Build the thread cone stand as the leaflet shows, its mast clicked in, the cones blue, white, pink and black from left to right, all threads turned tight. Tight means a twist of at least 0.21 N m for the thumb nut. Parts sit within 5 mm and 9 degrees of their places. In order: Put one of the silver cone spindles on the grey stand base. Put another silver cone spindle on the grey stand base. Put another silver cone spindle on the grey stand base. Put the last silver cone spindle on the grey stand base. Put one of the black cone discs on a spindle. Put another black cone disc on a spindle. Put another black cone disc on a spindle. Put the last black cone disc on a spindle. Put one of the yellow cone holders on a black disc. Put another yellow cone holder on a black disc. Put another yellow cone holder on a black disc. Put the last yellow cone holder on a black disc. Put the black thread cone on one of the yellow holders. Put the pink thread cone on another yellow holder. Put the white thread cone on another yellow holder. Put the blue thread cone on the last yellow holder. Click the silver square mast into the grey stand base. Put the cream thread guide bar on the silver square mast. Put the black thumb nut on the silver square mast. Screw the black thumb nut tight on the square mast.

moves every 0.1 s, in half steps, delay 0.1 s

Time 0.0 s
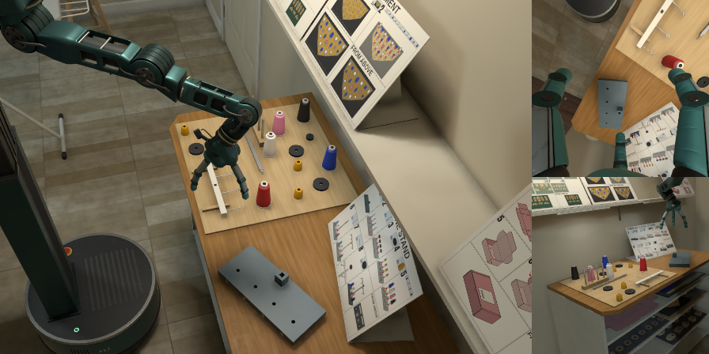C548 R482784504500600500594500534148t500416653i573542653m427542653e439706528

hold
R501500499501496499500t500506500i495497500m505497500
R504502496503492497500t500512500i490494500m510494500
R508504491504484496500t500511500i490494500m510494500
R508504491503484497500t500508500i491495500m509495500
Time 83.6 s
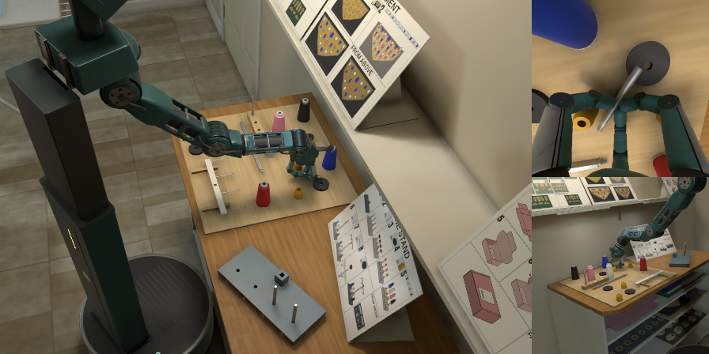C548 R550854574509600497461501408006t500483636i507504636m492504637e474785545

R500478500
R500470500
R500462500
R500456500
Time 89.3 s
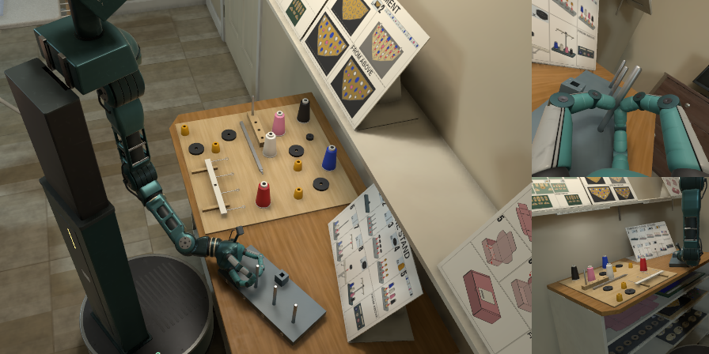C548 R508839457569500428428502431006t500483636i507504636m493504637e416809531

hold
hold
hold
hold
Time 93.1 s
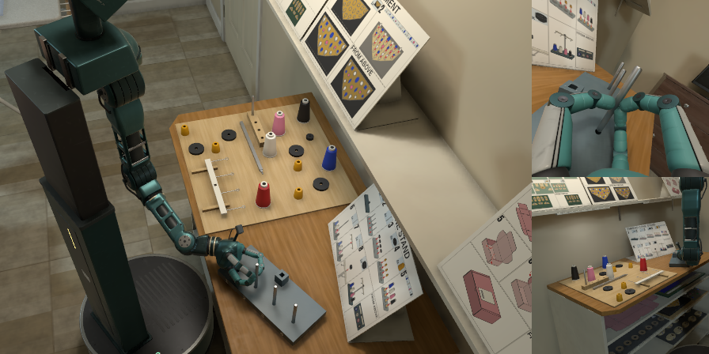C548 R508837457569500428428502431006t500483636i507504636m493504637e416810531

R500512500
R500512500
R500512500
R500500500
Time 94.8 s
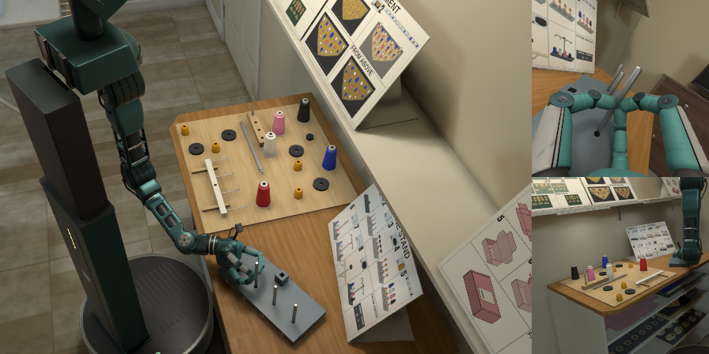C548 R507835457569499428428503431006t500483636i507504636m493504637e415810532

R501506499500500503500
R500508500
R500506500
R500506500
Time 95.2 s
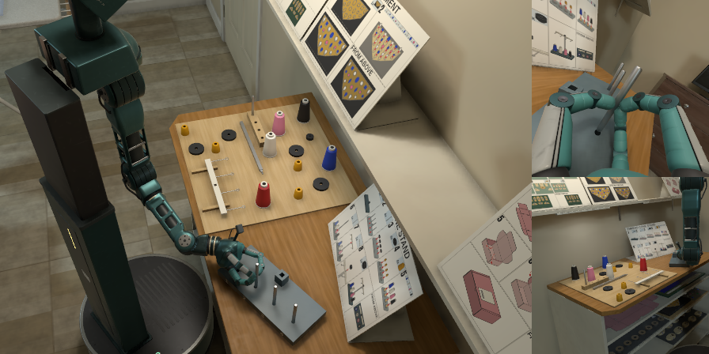C548 R508837457569500428428502431006t500483636i507504636m493504637e416810532

R500504500
R500504500
R500504500
R500504500
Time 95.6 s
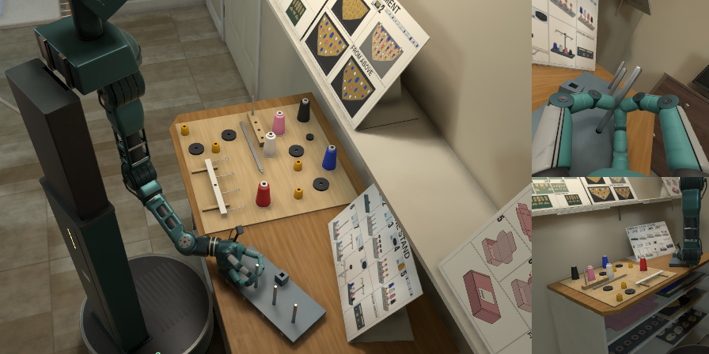C548 R508838457569500428428502431006t500483636i507504636m493504637e416810531

R500504500
hold
hold
R500500500
hold
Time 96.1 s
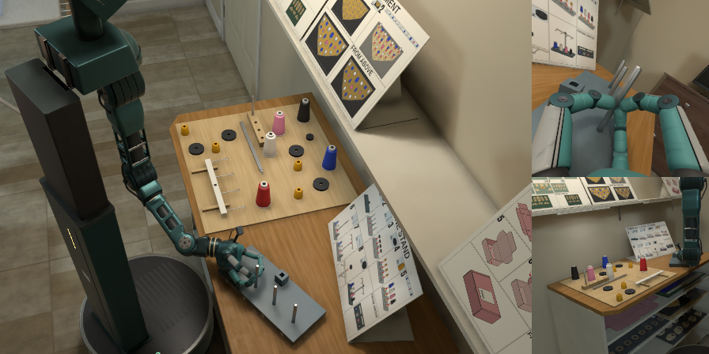C548 R508838457569500428428502431006t500483636i507504636m493504636e416810531

Rt500505498
Rt500504499i499499498m501499498
Ri503502499m497502499
Rt500503500i506503500m494503500
hold
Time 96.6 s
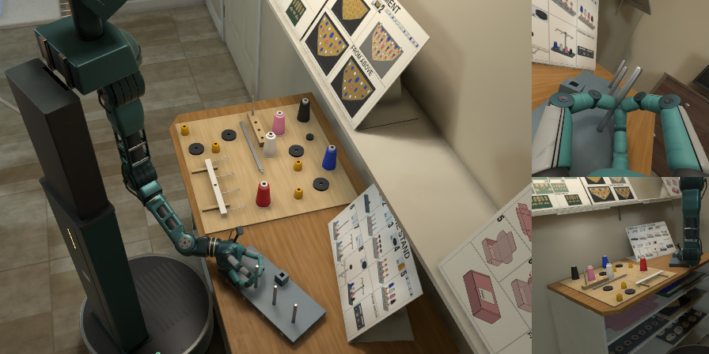C548 R508838457569500428428502431010t500483637i510506636m491505636e416810531

Ri504502501m495503500
hold
Rt500502500i501500500m496502500
hold
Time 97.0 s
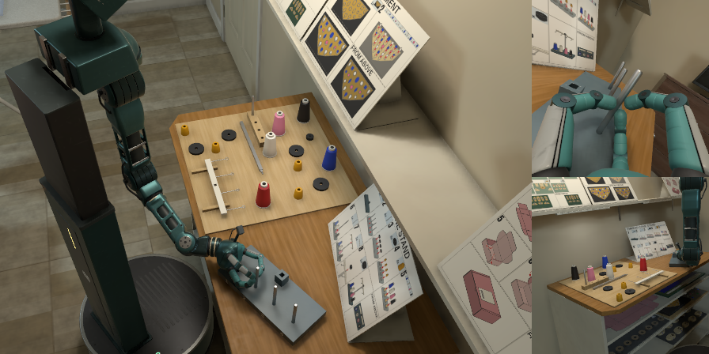C548 R508838457569500428428502431013t500485637i513508637m488507636e416810531

hold
Rt500501499i499500500m497502500
R496506501503500503500
R496506504509500508500
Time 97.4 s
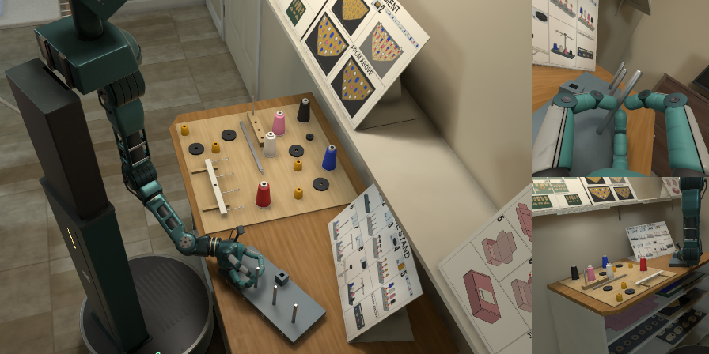C548 R508838457569500428428502431013t500485637i513508637m488507636e416810531

R496506504511500511500
R494504506514500511500
R496502504513500510500t500497499i503502499m494504500
R497498503509500508500t500496499m494504501
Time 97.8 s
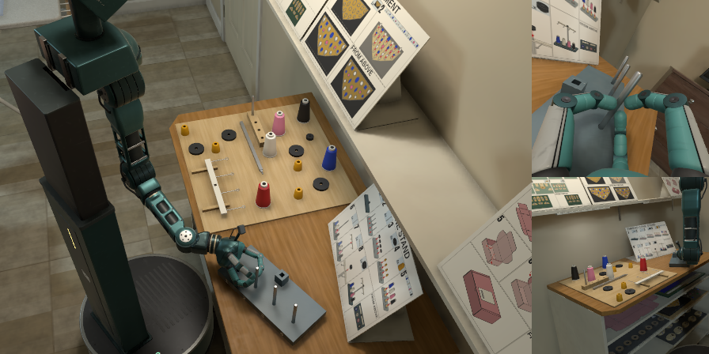C548 R508839457569511429428502431014t500485636i513508637m486508636e415810533

R500498500506500506500
Rt500499501
Ri500500501
hold
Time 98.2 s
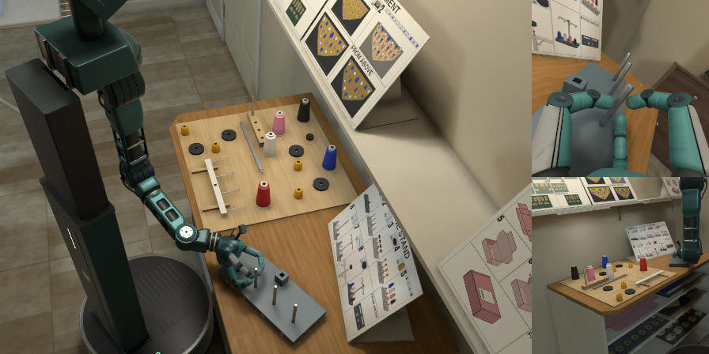C548 R507838457569516429428502431023t500482636i516509636m481511637e414810534

Rm501500500
hold
Rm502499501
R496496504t500498500i502501500m501500500
R490488510
R482474519
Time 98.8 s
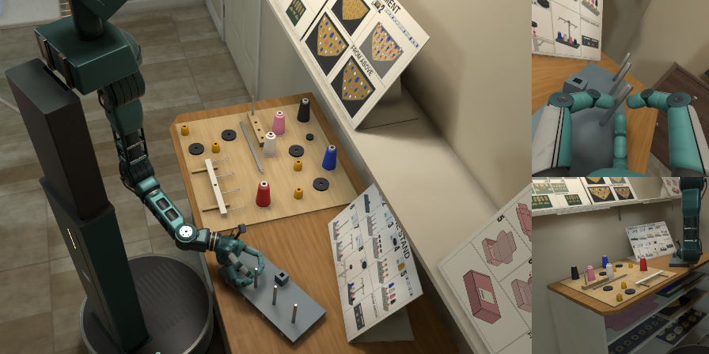C548 R507838458569516429428502431023t500481637i517510637m482510637e414810534

R476458524
R472448529
R471442530
R472446529
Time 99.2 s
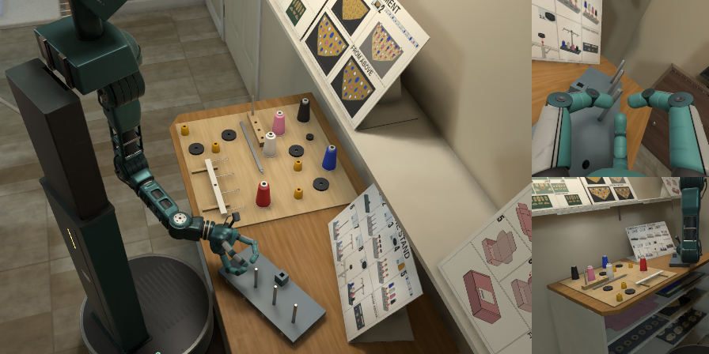C548 R502829463569516429428502431024t500480637i518510637m482510637e408809540

R479456521
R487472513
hold
hold
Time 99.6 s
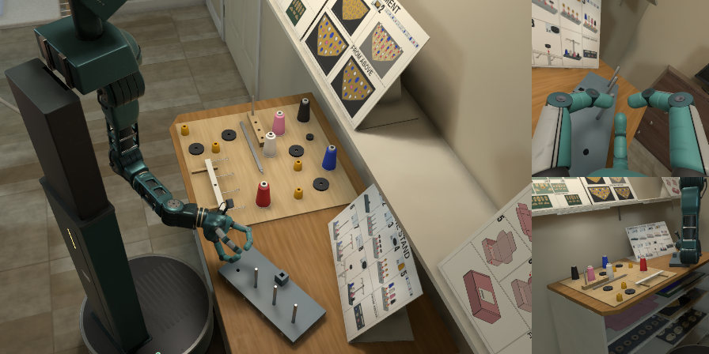C548 R498821467569516429428502431024t500480637i518510637m482510637e403808546

hold
Rt500497502i502501502m498501502
Rt500485511i513508511m487508511
Rt500463517i533519518m467519518
Rt500449513i547527513m453527513
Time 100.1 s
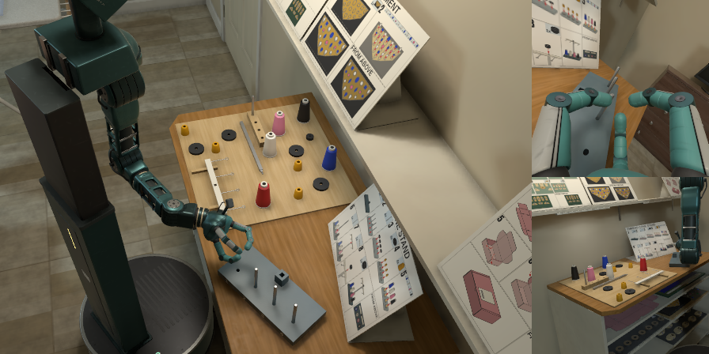C548 R498821467569516429428502431034t500475641i522512641m478512641e403808546

Rt500457503i541523503m459523503
Rt500473498
hold
hold
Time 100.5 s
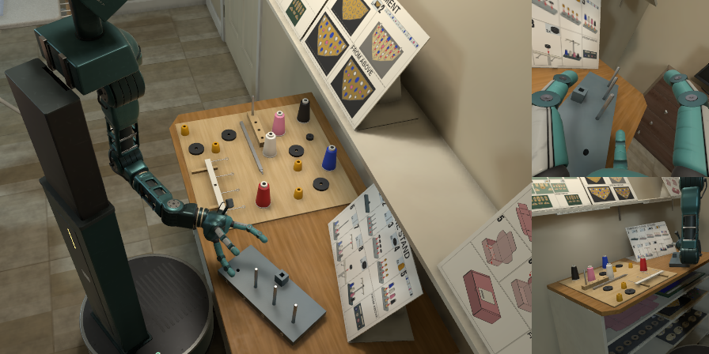C548 R498821467569516429428502431145t500420653i570541653m430541653e403808546

hold
R514498514503494500500t500511500i495497500m505497500
R533494529507488501500t500513500i490494500m510494500
R554490547510478501500t500511500i490494500m510494500
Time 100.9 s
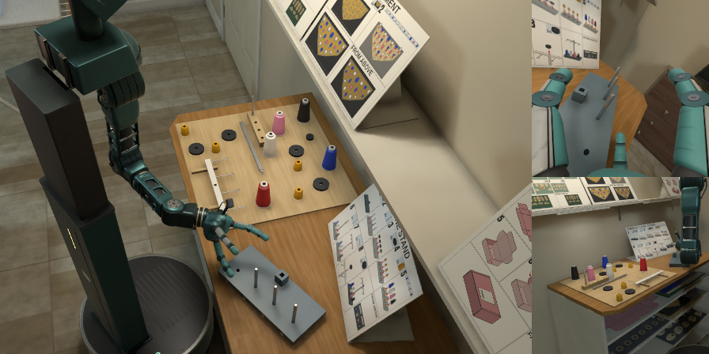C548 R499821468570516430429502430147t500419653i571541653m429541653e403808546

R570488560514470503500t500507500i491495500m510494500
R577486573516466504500t500505500i491495500m510494500
R576486580516466507500t500504500i490495500m510494500
R570486585514466508500t500505500i491495500m510494500
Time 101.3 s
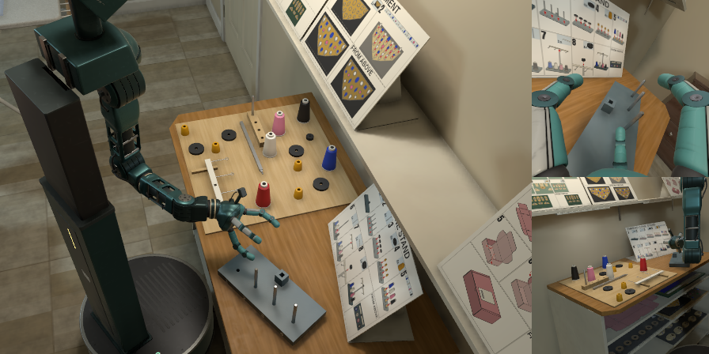C548 R513819480581524446443508418118t500432653i558534653m443533653e406809540

R566486590516464510500t500507500i491495500m510494500
R559486594516466513500t500508500i490494500m510494500
R554488597514466514500t500508500i490494500m510494500
R548488603514468514500t500508500i490494500m510494500
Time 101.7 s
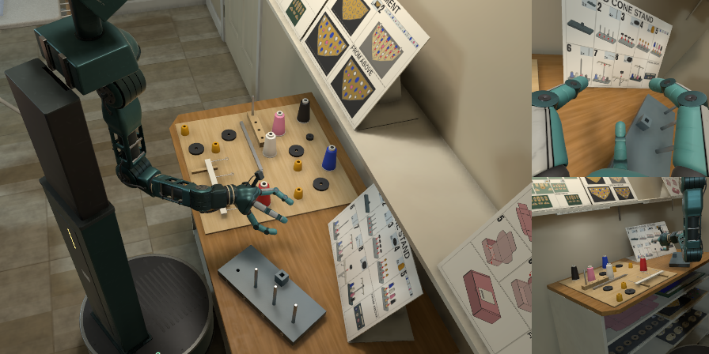C548 R527817500589534469463514408094t500440653i547527653m455526653e412810534

R541488604513468515500t500508500i490494500m510494500
R532486607512470520500t500508500i489494500m511494500
R527486610510470521500t500511500i489494500m511494500
R520484611509472523500t500512500i489494500m511494500
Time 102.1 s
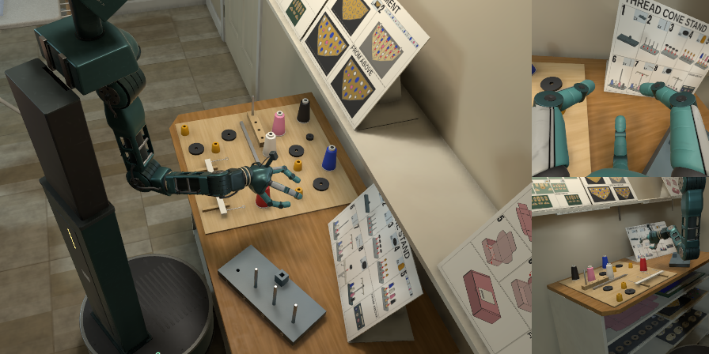C548 R535814522588547492482519404068t500450653i534520653m467519653e421809530

R511484612507474521500t500513500i489493500m511494500
R503482612506474523500t500513499i490494499m505497499
R497482612505476524500t500514499i494497499m505497499
R490480610503478525500t500513500i497498500m503498500
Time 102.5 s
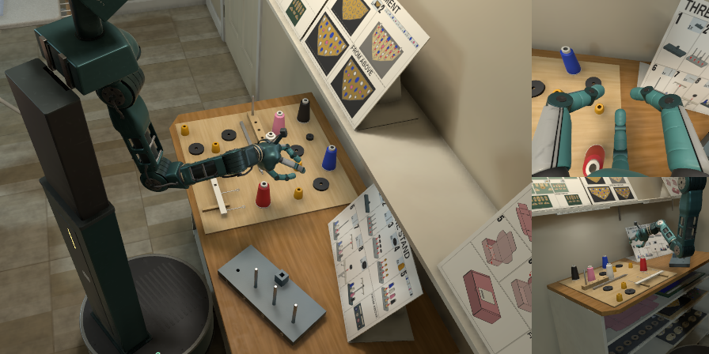C548 R538812546579560511496522403038t500466653i521512653m479512653e432808530

R484482611502480527500t500502499i496497499m505497499
R483486612500482528500t500501500i499499500m501499500
R486494612499484530500t500502500i499500500
R493508613498488531500t500506499i496498498m504498498
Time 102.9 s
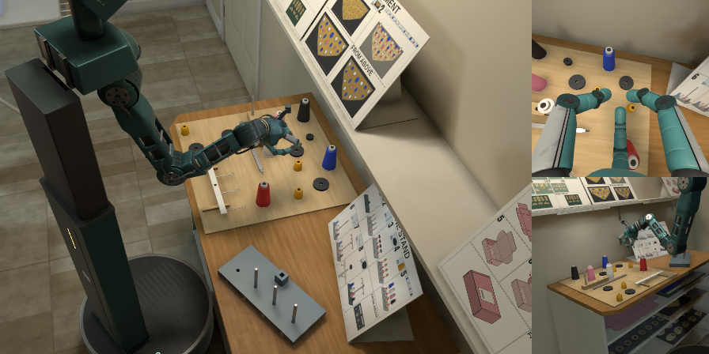C548 R534808572562576522506523403026t500476652i517510652m483510652e446804537

R500518612498492531500t500501500i501500500m499500500
R499524613498494531500t500501500i499500500m501500500
R491522612496494530500i503501501m498501501
R483518612492494528500
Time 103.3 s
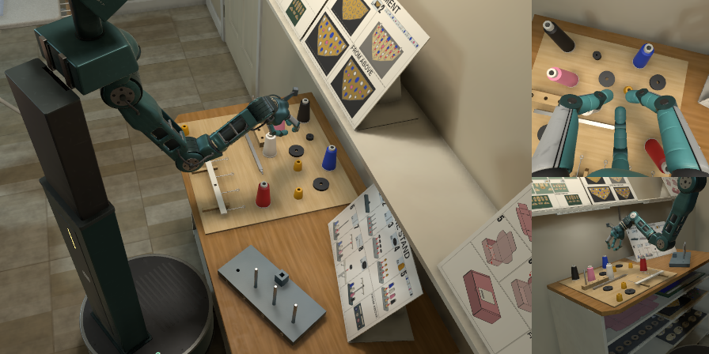C548 R533813596542588523506523403022t500479652i516509652m484509652e457797548

R474512609490494527500
R465508611489494526500
R457506607489496523500
R449502604488496521500
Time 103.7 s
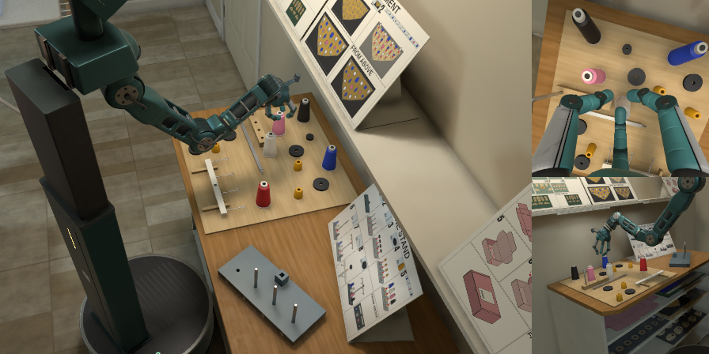C548 R526816619523596517507516401024t500479652i518510652m483510652e463788562

R443498598489496520500
R436494597487496519500
R432494590486498517500
R428494586485498516500
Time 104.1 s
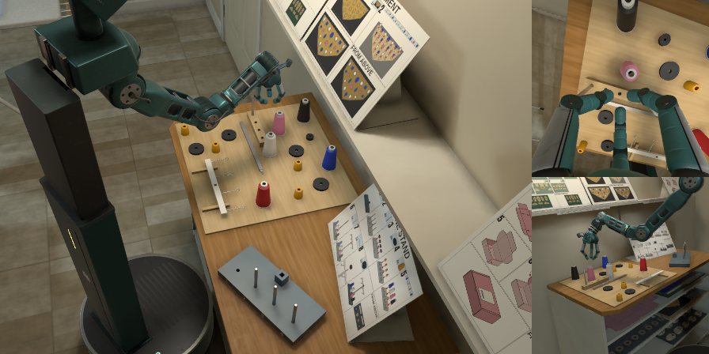C548 R514816639508599508507507401024t500479652i518510652m483510652e463779577

R432500576487498513500
R455518549492498509500
R482534519
R499528501
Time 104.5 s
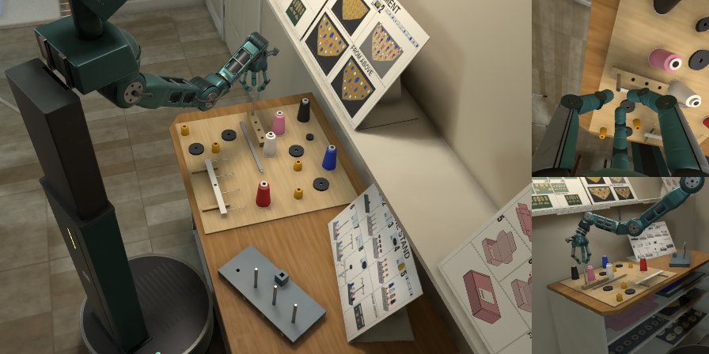C548 R502817652500600499508499400024t500479652i518510652m483510652e461773585

R501512499
hold
hold
R500520500
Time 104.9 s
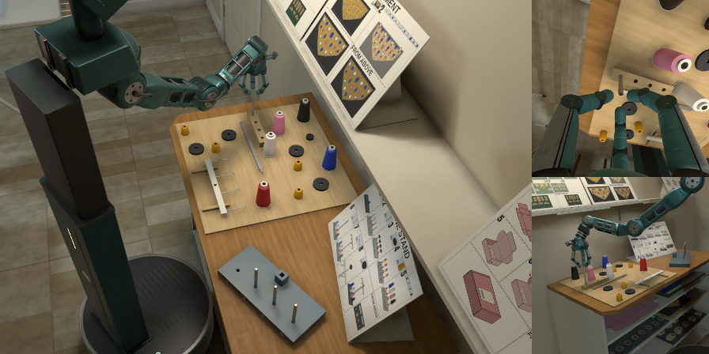C548 R502820652500600499508499400024t500479652i518510652m483510652e461773585

R500540497
R501550496
R501544499
R500526500
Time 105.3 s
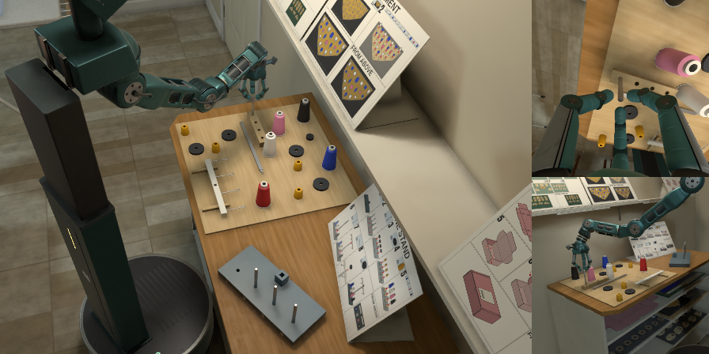C548 R502828651500600499508499400024t500479652i518510652m483510652e460775584

hold
hold
R500500500t500502500i498499500m501499500
Rt500504500i496498500m503498500
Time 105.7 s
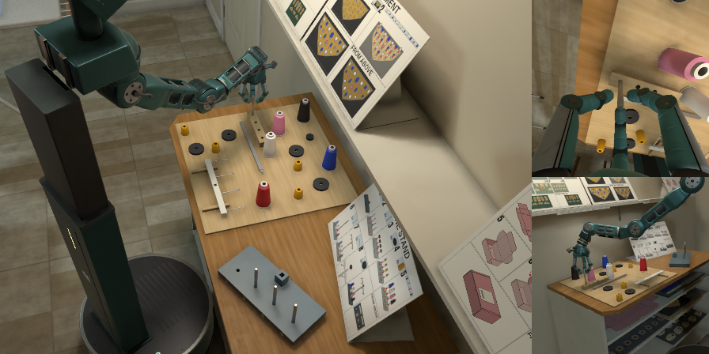C548 R502830651500600500508500400023t500480652i517510652m483510652e460775584

Rt500504500
Rt500504500i496498500m503498500
Rt500504500i496498500m503498500
Rt500504500i496498500m503498500
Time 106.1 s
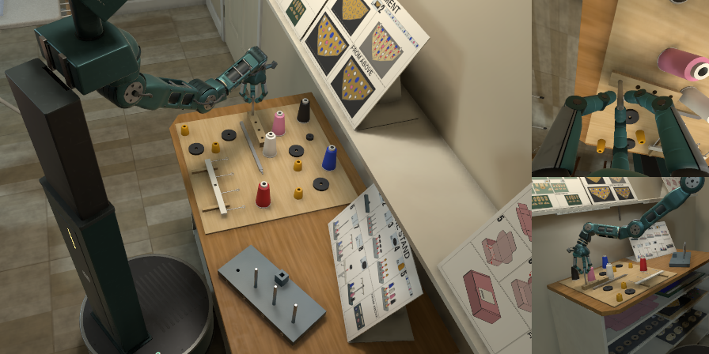C548 R502830651500600500508500400013t500485652i513507652m487508652e460775584

Rt500504500i496498500m504498500
Rt500504500i496498500m504498500
Rt500500501i499500500m504498500
Rt500508496i489493493m511494494
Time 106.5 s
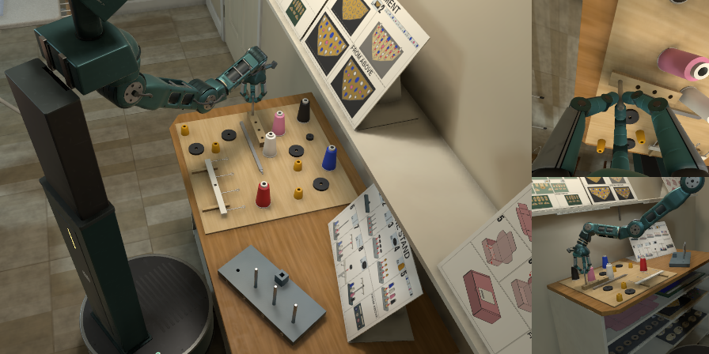C548 R502830651500600500508500400008t500488653i510506653m489506653e460775584

Rt500517489i477487483m521488484
Rt500524483i470483474m529483475
R500496500t500523485i471483476m527484477
R500486500
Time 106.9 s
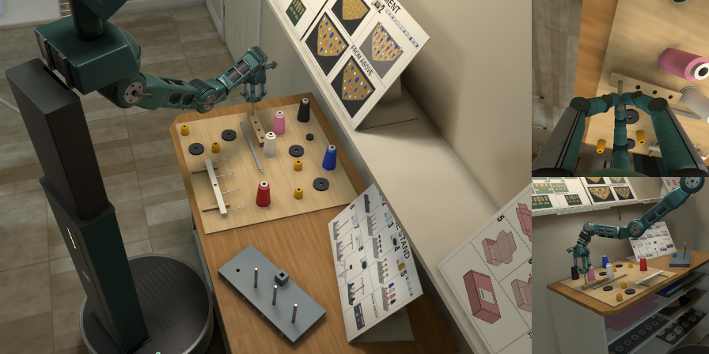C548 R502830651500600499508499400004t500490651i509505651m491505651e460775584

R500474500
R500464500
R500458500
R500460500
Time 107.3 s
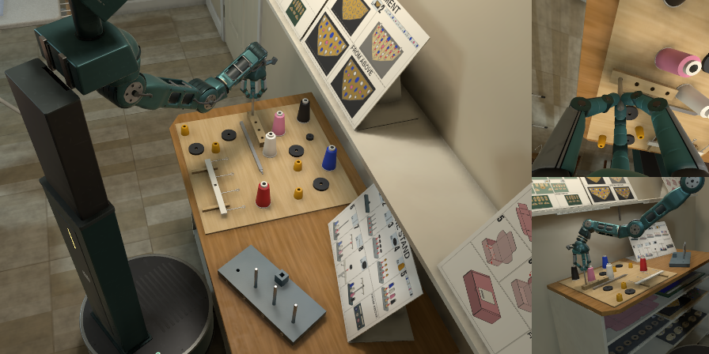C548 R502825651500600500508500400003t500490651i509505651m491505651e460775584

R500466500
R500480500
hold
hold
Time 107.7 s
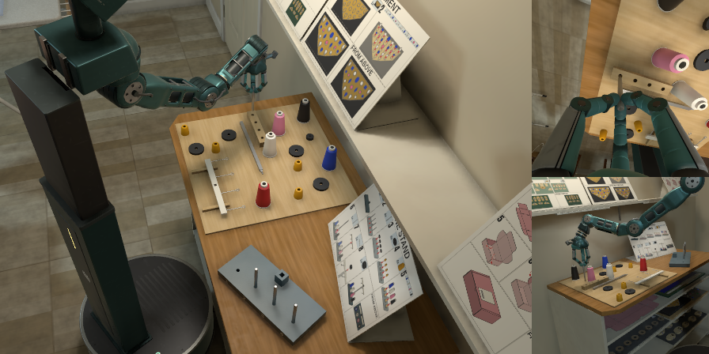C548 R502819651500600500508500400003t500490651i509505651m491505651e461773585

hold
R505488483500502500500t500519488i475485481m523487482
R512474467501506501500t500517490i478487484m521488485
R519464449501508501500t500515492i480488486m519489487
R519458440501508501500t500514492i482489487m517490488
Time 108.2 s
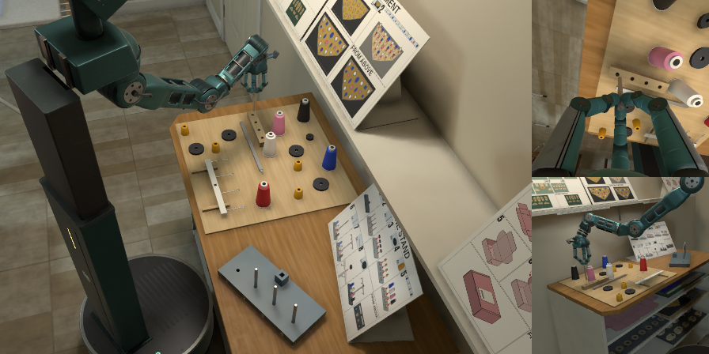C548 R503817648500600500506500400004t500490651i509505652m491505651e461775583

R518456433500510503500t500513493i483489489m516491489
R515458433500510503500i484490489
R510462432499510501500t500512494i484490490m515491490
R508462429497510500500i484490490
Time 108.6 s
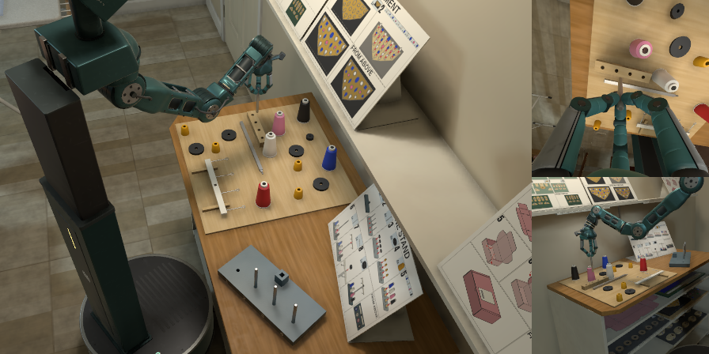C548 R507808635499600501500501400004t500490652i509505652m491505651e464779577

R503464428497510500500i485490490m514492490
R503468428497510500500i485490490
R506474425497512500500i485490490m514492491
R513482423497514500500i485490490
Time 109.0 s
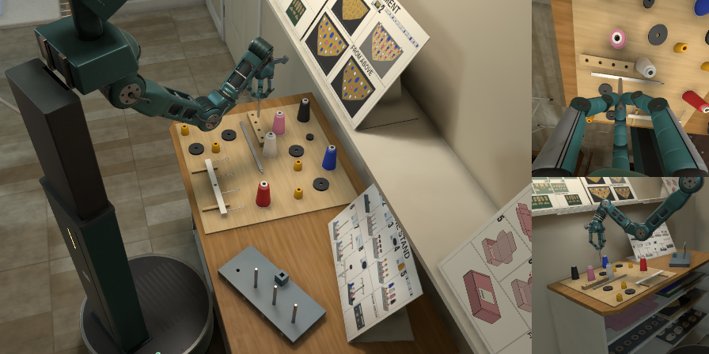C548 R508801620500600501492501400005t500489652i509505652m491505651e465782570

R525494426500516500500i485490490
R533502429500518500500i485490490
R536508429499520501500i486490490
R536510429499520501500i486490490
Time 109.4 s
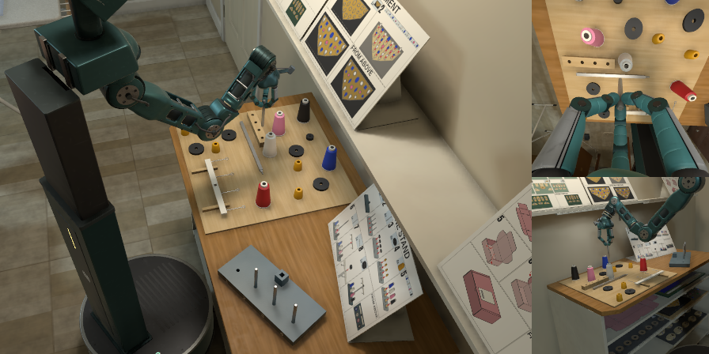C548 R513799605500600501481501402005t500489652i509505652m491505651e467785562

R533510426499520501500i486490490
R530510426499520499500i486490491
R527510426499522499500i486490491
R526510425499522499500i486490491
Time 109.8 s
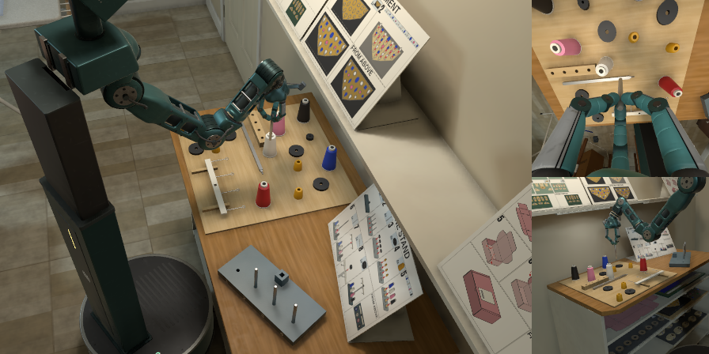C548 R519801590499600500467500406005t500489652i509505652m491505651e469787554

R522510423499520501500i486490491
R520510422499520501500i486490491
R517508422500520500500i486490491
R515508422499522499500i486490491
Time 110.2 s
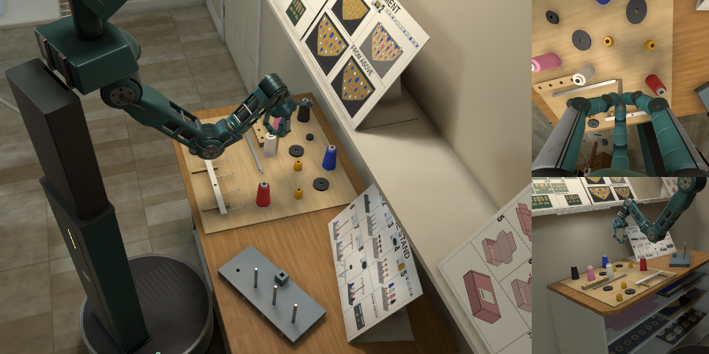C548 R524803574499600500453499412005t500489652i509505652m491505651e469789546

R510510421499522499500i486490491m513492492
R508510421500522500500i486490491
R505508421500522500500i486490490
R502510421499522501500i486490490
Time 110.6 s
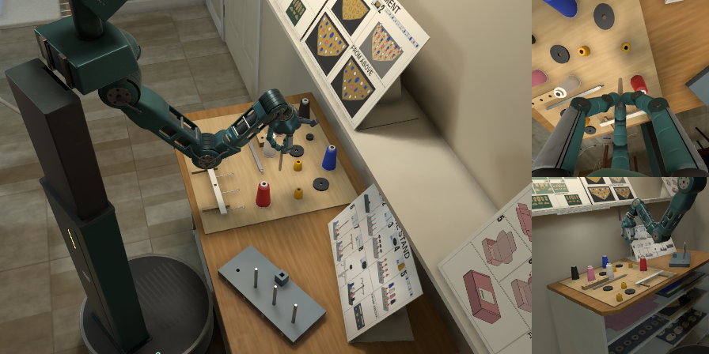C548 R527805555499600500438500422005t500490652i509505652m491505651e467792536

R499510421497520500500i486490490
R496508421499520499500i486490491
R492508422500522500500i486490491
R489510422499522501500i486490491
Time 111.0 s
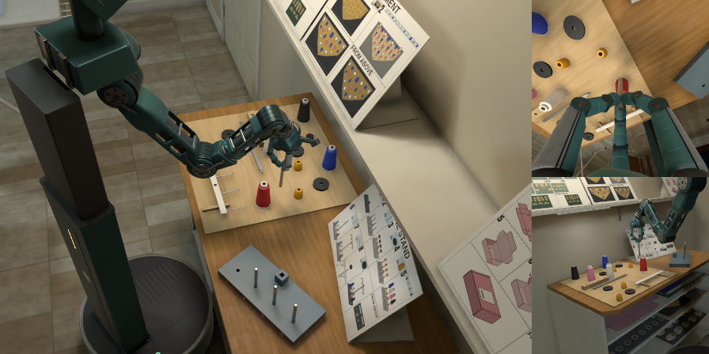C548 R527807541500600500428500430005t500489652i509505652m491505651e465793530

R486508420499522501500i486490491
R483508422500522500500i486490490
R481510422500522500500i486490490
R476510424497522500500i486489491
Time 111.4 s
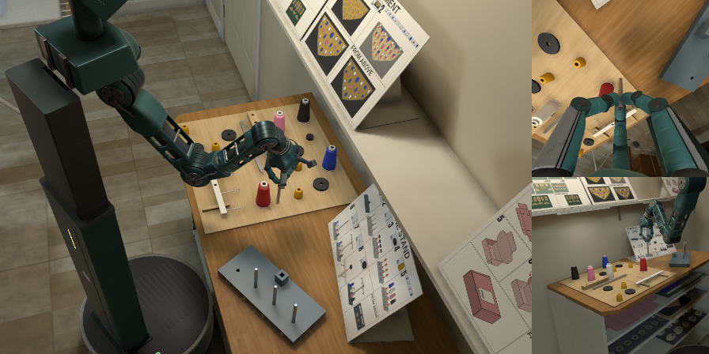C548 R524809522499600501417500445005t500490652i509505652m491505651e461796522

R474508424497522500500i486490491
R471508427500524500500i486490491
R468508427500524500500i486489490
R467508428499524501500i486489490
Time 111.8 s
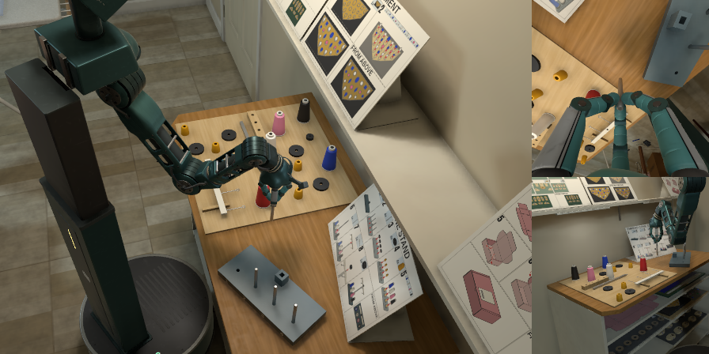C548 R518811506499600500409500459005t500490652i509505652m491505651e456797516

R462508430499522501500i486489490
R461508431499522501500i486489491
R457508433500524500500i486489491
R454508436500524500500i486489491
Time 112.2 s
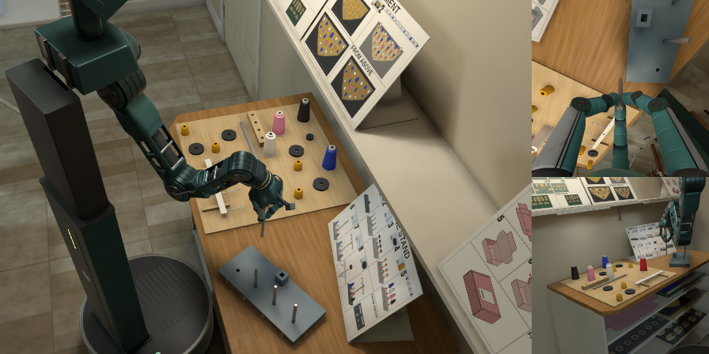C548 R511813493499600500404499473005t500490652i509505652m491505651e452799512

R450508437499524501500i486489490
R448508438497524500500i486489490
R448512441499524501500i486489490
R453518448499522501500i487489491
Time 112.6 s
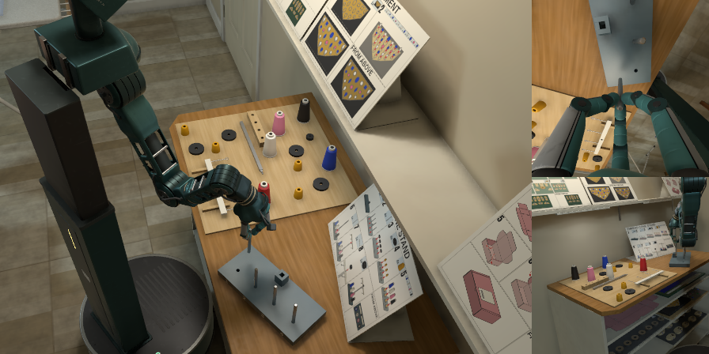C548 R501815480499600500400499490005t500489652i509505652m491505651e445800509

R468530466500514500500i487489491
R486538486i487489491
R497528497t501512493i487489491
R500512503499500501500i487489491
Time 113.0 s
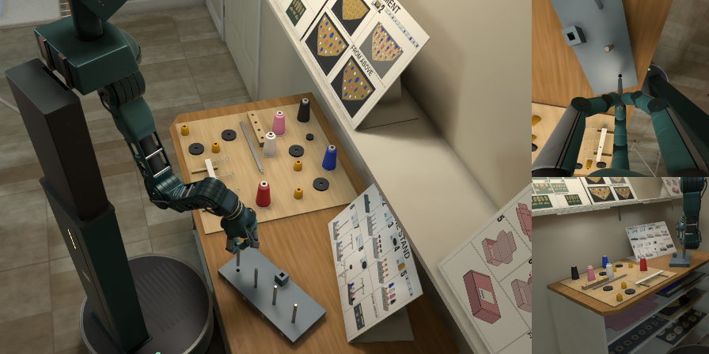C548 R494820472499600501400499501005t500489652i509505652m491505651e440802509

Ri487489491
R500498500i487489491
Ri487489491
Ri487489491
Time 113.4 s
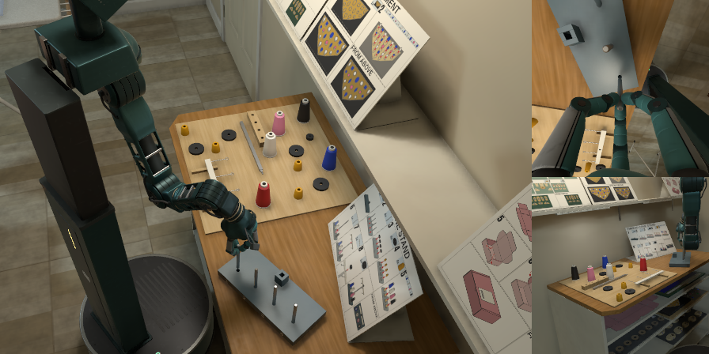C548 R494822473498600500400498501005t500490652i509505652m491505651e439803509

Ri487489491
R500498500i487489491
Ri487489491
Ri487489491
Ri487489491
Ri487489491
R500502500i487489491
R500504503501500501500i487489491
R500508503503500503500i487489491
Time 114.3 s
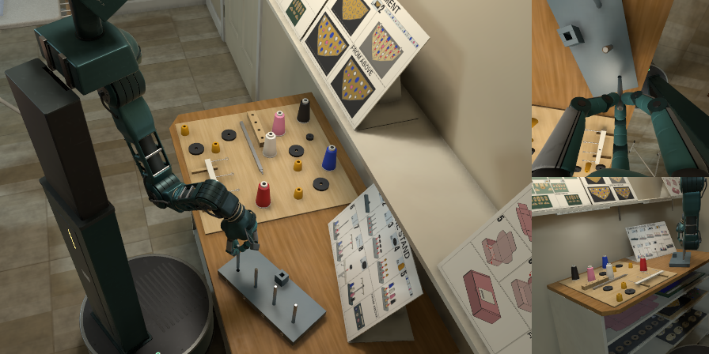C548 R494822473498600500400498501005t500490652i509505652m491505651e439803509

R500510503503500503500i487489491
R500510500i487489491
R500510500t501512493i487489490
R500510500t501512493i487489490
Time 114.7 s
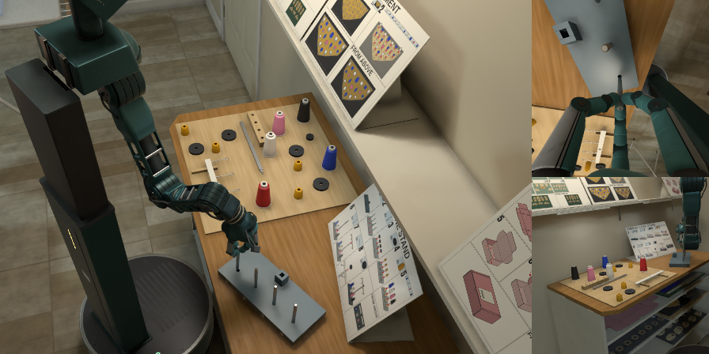C548 R494824473497600502400497501005t500490652i509505652m491505651e439803509

R499510501i487489491
R499510501i487489491
R500510500i487489491
R500512500t501512494i487489491
